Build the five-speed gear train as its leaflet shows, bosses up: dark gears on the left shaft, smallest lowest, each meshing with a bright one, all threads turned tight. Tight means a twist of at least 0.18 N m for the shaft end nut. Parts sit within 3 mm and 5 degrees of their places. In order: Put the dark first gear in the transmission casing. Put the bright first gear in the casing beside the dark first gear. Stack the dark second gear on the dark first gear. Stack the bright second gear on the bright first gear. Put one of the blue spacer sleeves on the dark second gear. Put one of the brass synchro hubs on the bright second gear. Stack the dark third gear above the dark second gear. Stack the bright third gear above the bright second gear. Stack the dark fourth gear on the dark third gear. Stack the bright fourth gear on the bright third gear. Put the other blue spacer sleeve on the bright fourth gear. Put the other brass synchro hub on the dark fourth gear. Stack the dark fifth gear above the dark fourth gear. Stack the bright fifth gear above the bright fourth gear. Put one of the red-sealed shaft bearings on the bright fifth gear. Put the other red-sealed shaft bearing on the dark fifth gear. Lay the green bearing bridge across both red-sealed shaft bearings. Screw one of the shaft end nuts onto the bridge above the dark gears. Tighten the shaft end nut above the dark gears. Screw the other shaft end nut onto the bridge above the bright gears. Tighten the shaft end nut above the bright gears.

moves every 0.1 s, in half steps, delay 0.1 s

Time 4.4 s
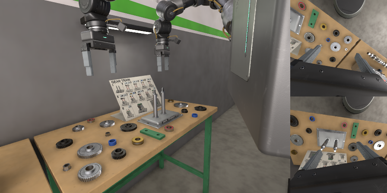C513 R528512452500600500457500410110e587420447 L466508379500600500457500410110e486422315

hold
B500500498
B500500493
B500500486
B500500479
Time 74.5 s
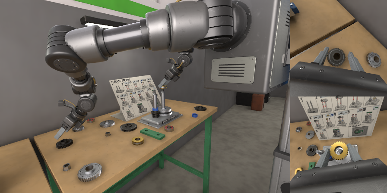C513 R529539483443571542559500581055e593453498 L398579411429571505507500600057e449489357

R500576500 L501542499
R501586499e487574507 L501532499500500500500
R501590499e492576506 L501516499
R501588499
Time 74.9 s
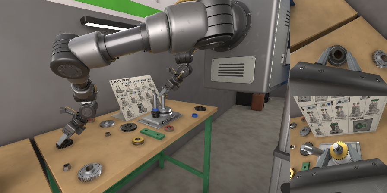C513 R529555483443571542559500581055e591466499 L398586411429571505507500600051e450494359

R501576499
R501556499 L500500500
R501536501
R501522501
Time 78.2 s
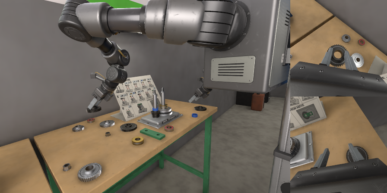C513 R589573509457571555579500562062e660495519 L434550430432571520528500596037e454465376

R556502520e650554431 L573474543500526500500e523460542
R546502516500502503500 L584472551500534500500e528462549
R531504511 L600470558500540500500e526466545
R516502507 L609466563500544500500e528472543
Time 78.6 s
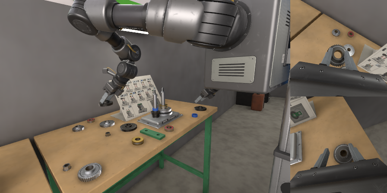C513 R601575513459571557581499559062e691506506 L449545439437571532546500589037e458458384

R503500503501500501500 L613464564500546500500e528474541
L612464563500546500500e528476538
L611466560500544500500e529478539
L613468559501542499500e530482540
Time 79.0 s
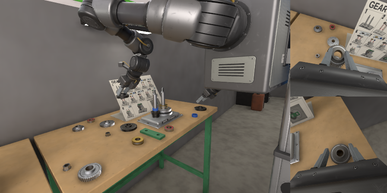C513 R603575514459571558581500558062e695508504 L471539451450571549570500571037e463453393

L617468557501540499500e535480545
L618472553500538500500e543478550
L617476549500536500500e549482553
L613482542500530500500e552484556
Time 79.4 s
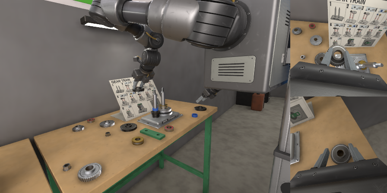C513 R603575514459571558581500558062e695508503 L493533462465571561587500549037e471449402

L598490534501524499500e548494551
L573500523501516499500e542500543
L547504515e530500532
Le519500518
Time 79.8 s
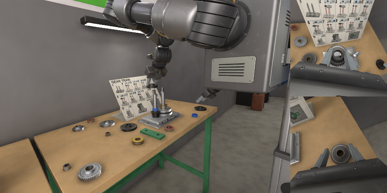C513 R603575514459571558581500558062e695508503 L513532469476571566594500534037e480447412

hold
hold
hold
L500516500
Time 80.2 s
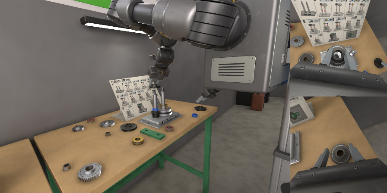C513 R603575514459571558581500558062e695508503 L515532470477571567594500533037e482447414

L501534499
L501550499
L500558500
L499568499
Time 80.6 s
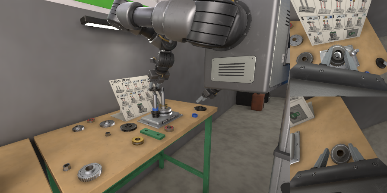C513 R603575514459571558581500558062e695508503 L515538470477571567594500533037e482452416

L500574497e495570514
L500580497e495572511
L500580500
L500564500
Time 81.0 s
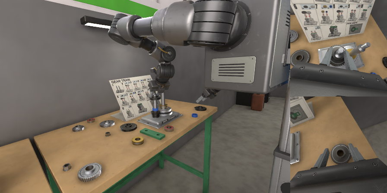C513 R603575514459571558581500558062e695508504 L515552470477571567594500533036e481466419

L500548500
L500532500
L500520500
L500508500
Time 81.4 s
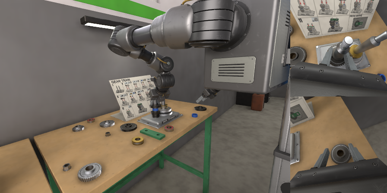C513 R603575514459571558581500558062e695508504 L515563470477571567594500533036e479477419

hold
hold
L500502500500500500516
hold
hold
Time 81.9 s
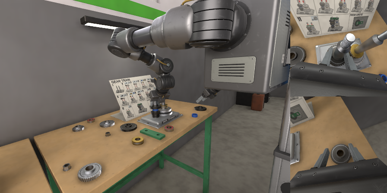C513 R603575514459571558581500558062e695508504 L515564470477571567594500533036e479478419

hold
hold
hold
L500500497
L501490484
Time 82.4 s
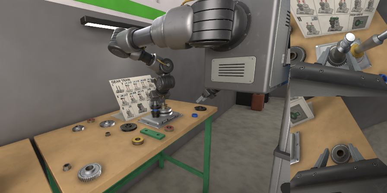C513 R603575514459571558581500558062e695508504 L515564470477571567594500533052e479478419

L501482467
L486478448
L465482438500500500510
L430492440
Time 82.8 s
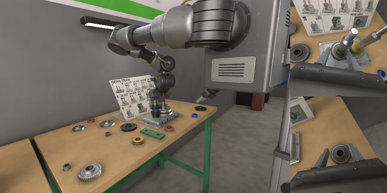C513 R603575514459571558581500558062e695508504 L514561463477571567594500533052e479475419

L402504452
L379514467500496500500e377560296
L370516483500492500500e413550314
L370516500501488501500e448534358
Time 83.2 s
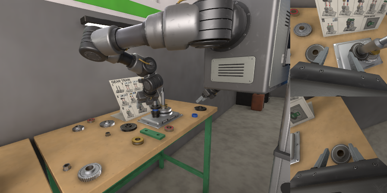C513 R603575514459571558581500559062e695508504 L494563455476571566594500535062e458481392

L374518512501486501500e471524400
L373522522501482501500e485518438
L372524526501480499500e494510466
L370526531501480499500
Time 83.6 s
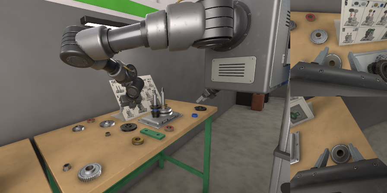C513 R603575514459571558581500558062e695508504 L470566457468571563590501545062e451486370

L375528535500480500500
L388526536501482501500
L402526536501486501500
L427524527500490500500
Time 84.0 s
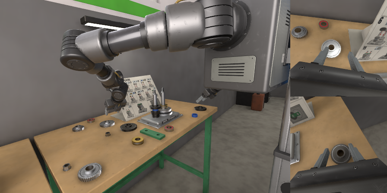C513 R603575514459571558581500558062e695508503 L447572463461571559583500556062e451489370

L448518519
L472512509
hold
hold
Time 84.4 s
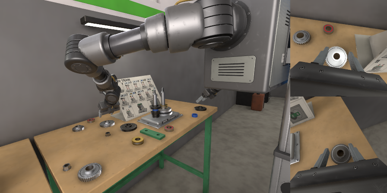C513 R603575514459571558581500558062e695508503 L437575467459571557581500558062e452491373

hold
hold
L499512501
L500526503501498501489
L501542501
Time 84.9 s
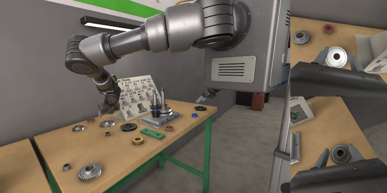C513 R603575514459571558581500558062e695508503 L437577467459571557581500558062e453492373

L501548501500500500500e507522513
L499542499
L500532500
L501518499
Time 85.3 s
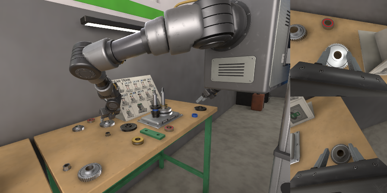C513 R603575514459571558581500559062e695508503 L437585467459571557581500558051e454497376

hold
hold
L499500499500500500460
L499500499500500500460
L500500500500500500460
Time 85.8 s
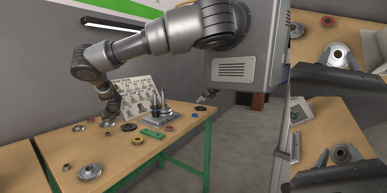C513 R603575514459571558581500558062e695508503 L438586467459571557581500558051e455498376

L500500500500500500460
L500500500500500500463
hold
L500498500
L500484500
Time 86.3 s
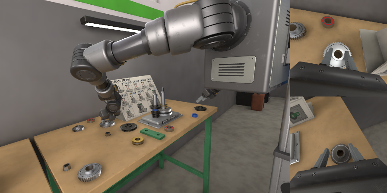C513 R603575514459571558581500558062e695508503 L437586467459571557581500559037e454498376

L500464500
L500432503
L504412501
L510404501
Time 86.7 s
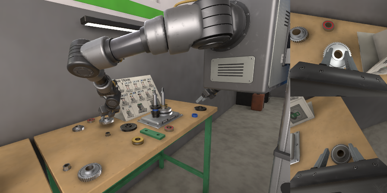C513 R603575514459571558581500558062e695508503 L437579467459571557581500558037e453495375

L518408501
L540412508e500448506
L564416512e503448520
L584420517e508452535
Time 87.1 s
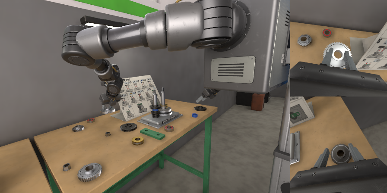C513 R603575514459571558581500558062e695508503 L442562467459571557581500558036e452485373

L591426518e515458545
L595432519501504501500e518456553
L599438521e527456562
L601442522500506500500e532452573
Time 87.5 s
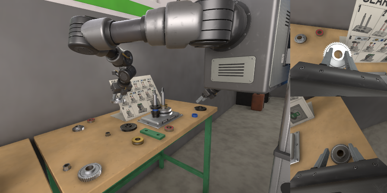C513 R603575514459571558581500558062e695508503 L460549471459571558582500557036e454476381

L604444522500506500500e540452577
L605448523500506500500e547454581
L607452525501506501500e555452584
L608456526501506501500e571430588
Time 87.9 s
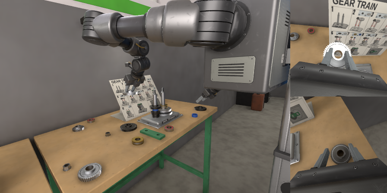C513 R603575514459571558581500558062e695508503 L479539475462571559584500554037e461468395

L607460525501506501500e588410587
L608464526500506500500e596412582
L609468525500506500500e608420576
L611478521500506500500e612438571
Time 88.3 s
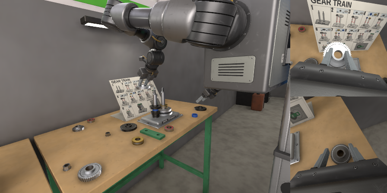C513 R603575514459571558581500558062e695508503 L500532480464571561586500551037e477453412

L609486516e620444566
L603496511e616462559
L592500508e610468547
L569504506e591476532
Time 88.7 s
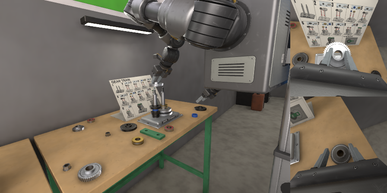C513 R603575514459571558581500558062e695508503 L521531483465571561587500549037e499442425

L545506502e564484520
L521502501e531494511
L507500498e510498504
Le501500501
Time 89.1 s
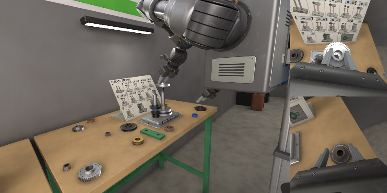C513 R603575514459571558581500558062e695508503 L529532484465571562587500549037e512439430

hold
hold
hold
hold
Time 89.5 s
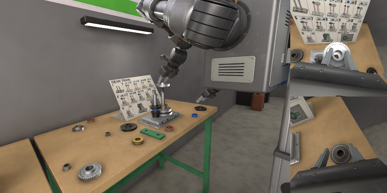C513 R603575514459571558581500558062e695508503 L529532484466571562587500549037e512439430

R500512497 L500514497
R500526497500500500489 L500532497
R499540499 L500546497
R499544501 L500548500
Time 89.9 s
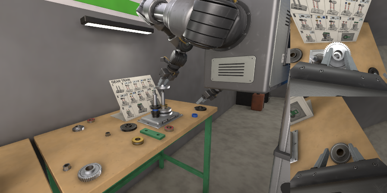C513 R603579514459571558581500558061e695511502 L529537484466571562587500549037e513442431

R500540500 L501556499e509544520
R500530500 L500562497e509548520
R500516500 L500574497e502568521
L500580500e485592519
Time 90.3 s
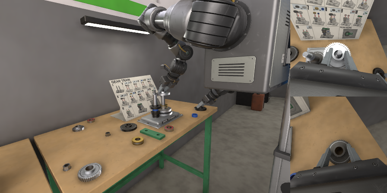C513 R603586514459571557581500559051e695517500 L529548484466571562587500549036e514451435

L500574500
L500558500
L500540500
L500522500
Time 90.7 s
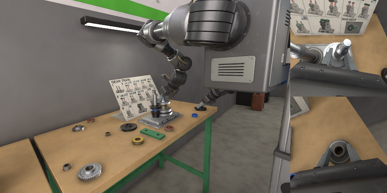C513 R603586514459571558581500558051e695518499 L529562484466571562587500549037e512466438

L500508500
hold
hold
L500498500
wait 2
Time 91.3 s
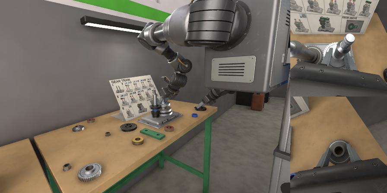C513 R603586514459570558581500558051e695518499 L529564484465571562587500549037e512469438

hold
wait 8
R500500500500500500460 L500500500500500500516
R500500500500500500460
R500500500500500500460
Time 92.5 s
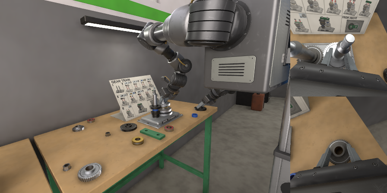C513 R603586514459571558581500558051e695518499 L529564484465571562587500549037e512469438

R500502500500500500462
R500498500 L500500497
R500482500 L507492484
R500462500 L514482469
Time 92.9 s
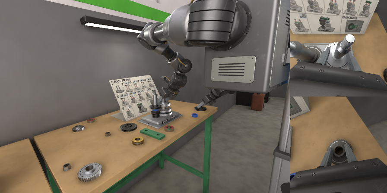C513 R603586514458570557581500559037e695518499 L529564484465571562587500549053e512469438

R497438500 L515474450
R497426494 L509470436e531466505
R494422494 L499472429500500500510e545452505
R486434495 L480484431e537462502
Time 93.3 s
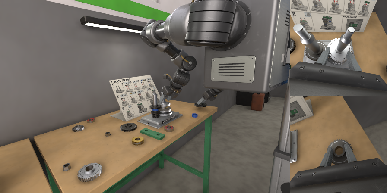C513 R603577514459571557581500559037e696510502 L531560476466571562587500549053e515465439

R479446502500500500500 L462498436
R472454503 L449506437
R452454504501498499500e309374566 L431514442
R431450503503496497500 L417522445
